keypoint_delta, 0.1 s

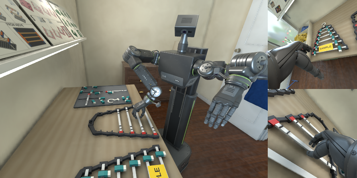R 48 494 635, -4 100 1, -98 -3 -18, 19, tips 12 24 105, 20 55 105, 6 55 105, -8 34 55, -18 33 50. L 288 254 341, 0 100 0, 79 0 62, 81, tips 13 10 103, 18 -89 104, 3 -90 105, -11 -90 102, -24 -88 86. Base. Camera 523, 2 42 91, 100 -4 0

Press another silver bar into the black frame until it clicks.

R497495500507499501498500499t500500500i500500500m500500500r500500500l500500500 L500500500500500500500500500 B500500500
